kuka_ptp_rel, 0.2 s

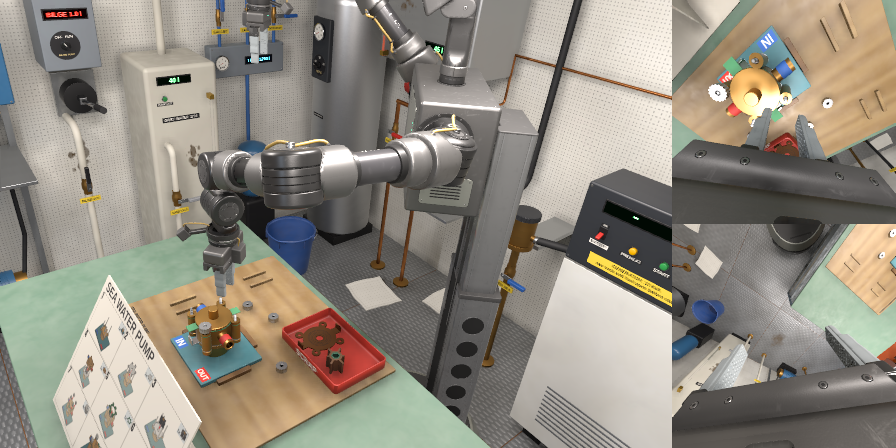R joints 142 7 -142 64 -84 63 125, 572 -241 543, 0 0 -100, 0 100 0, 110. L joints 101 45 -116 99 -71 4 -45, 522 362 169, 0 0 -100, -14 -99 0, 34. Torso joints 883. Base. Camera 235 1295 909, 4 -86 -51, -99 -9 7

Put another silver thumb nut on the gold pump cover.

R: PTP_REL {A1 -0.02, A2 -0.17, A3 -0.06, A4 -0.11, A5 -0.02, A6 0.10, A7 -0.01}
L: PTP_REL {A1 -4.14, A2 -4.78, A3 3.05, A4 2.91, A5 -0.38, A6 -3.71, A7 25.77}
